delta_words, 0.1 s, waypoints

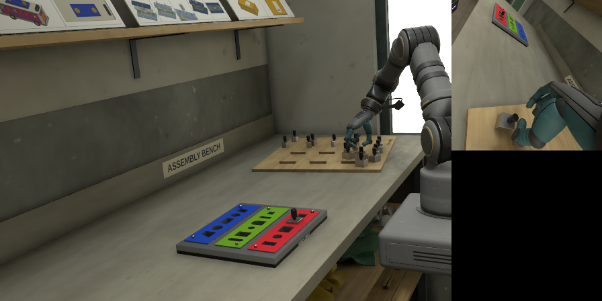R 362 366 1558, -3 100 -1, -95 -3 -32, 13, tips 14 21 90, 14 57 91, 5 37 62. Base. Camera 433, -2 21 98, 99 10 0

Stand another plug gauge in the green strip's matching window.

R right 2 down 30 near 1 ccw 1 open 1t500500500i500500500m500500499 B500500500
